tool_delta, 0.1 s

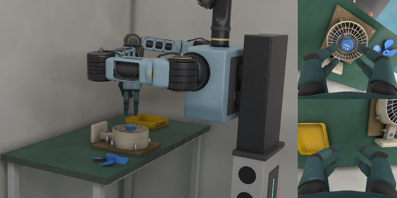R -64 356 2084, 0 100 0, -51 0 -86, 26, tips 19 -21 131, 19 21 131, -19 21 131, -19 -21 131. L -52 383 1863, 1 100 0, 1 0 -100, 41, tips 19 29 131, 19 -28 131, -19 -28 131, -19 28 131. Base. Camera 532, 1 18 98, 100 -4 0

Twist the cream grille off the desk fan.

R500500500500500500501t500500500i500500500m500500500r500501500 L500500522500499501499t500500500i500500500m500500500r500500500 B500500500
